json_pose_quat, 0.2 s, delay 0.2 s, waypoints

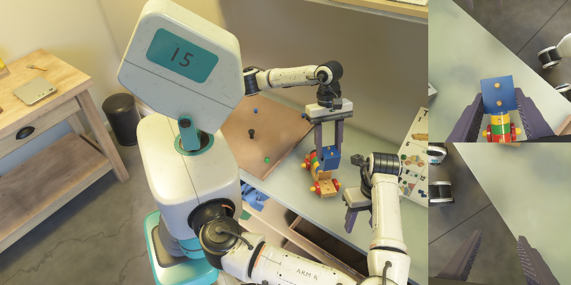R 449 -234 130, 0 0 -100, 98 -22 0, 60. L 484 -4 196, -7 -32 -94, -98 18 1, 50. Base. Camera -5 -581 987, 15 69 -70, 94 -32 -12
{"right": {"position": [0.449, -0.234, 0.130], "rotation": [0.002, 0.780, 0.625, -0.002], "gripper": 0.060}, "left": {"position": [0.484, -0.004, 0.196], "rotation": [0.133, 0.632, -0.757, 0.103], "gripper": 0.050}, "base": [0.000, 0.000, 0.000]}

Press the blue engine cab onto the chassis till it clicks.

{"right": {"position": [0.449, -0.234, 0.131], "rotation": [-0.001, 0.779, 0.627, 0.000]}, "left": {"position": [0.492, -0.021, 0.134], "rotation": [0.134, 0.630, -0.757, 0.110], "gripper": 0.040}}
